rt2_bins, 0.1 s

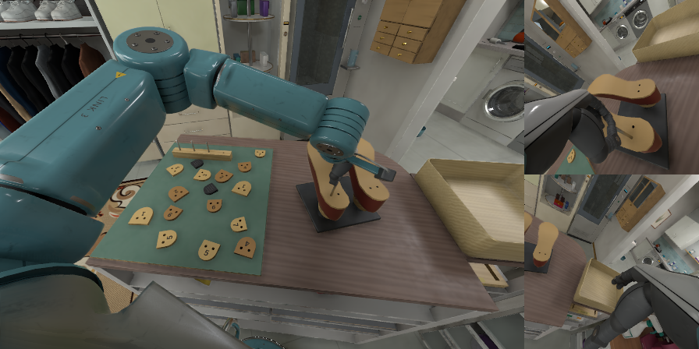R 418 -379 403, 0 0 -100, 100 0 0, 96, tips 15 -12 123, 21 106 124, 4 106 125. L 506 19 172, 1 -1 -100, -99 10 -1, 0, tips 18 -41 104, 20 -52 107, 7 -43 71. Base. Head 27 45. Camera 130 36 513, 64 32 -70, 45 -89 0

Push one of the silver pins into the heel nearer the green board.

0 128 128 128 128 128 128 0 128 128 128 128 128 128 128 128 128 128 127 126 128 128 128 255 128 128 128 128 128 128 128 128 128 128 128 128 128 128
